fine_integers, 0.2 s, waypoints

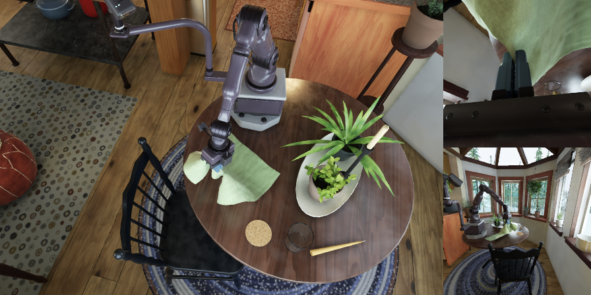R 408 -143 941, 14 -6 -99, -72 68 -14, 2. Camera 859 -102 1804, -52 -3 -86, -8 100 1
40841,-14349,94058,-12098,27871,-1732,186

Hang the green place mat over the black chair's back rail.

43448,-22259,100387,-8833,28344,-2761,0
